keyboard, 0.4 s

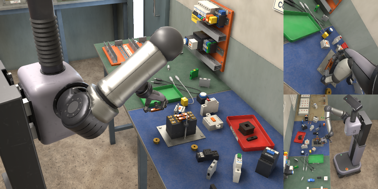R 53 711 951, 0 100 0, 94 0 33, 25, tips 13 14 91, 13 66 91, 6 37 56, -8 34 50. Base. Camera 792, 0 55 83, 100 0 0

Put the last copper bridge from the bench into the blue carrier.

> d58 r33 s14 x15 middle 0 1 -2 ring 0 1 -2
